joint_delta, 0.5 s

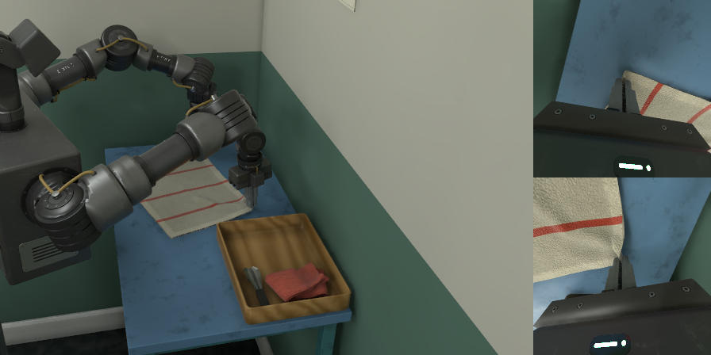R joints 110 0 -128 73 -57 24 -103, 627 -82 34, 9 -1 -100, 99 -4 9, 3. L joints 108 11 -133 63 -67 27 -42, 663 256 36, 4 13 -99, -5 -99 -13, 3. Torso joints 603. Base. Camera -232 -1230 969, 53 67 -51, 80 -59 6

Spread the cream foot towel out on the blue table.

R465483504413480506442497 L457466499377488526433498 B500500500
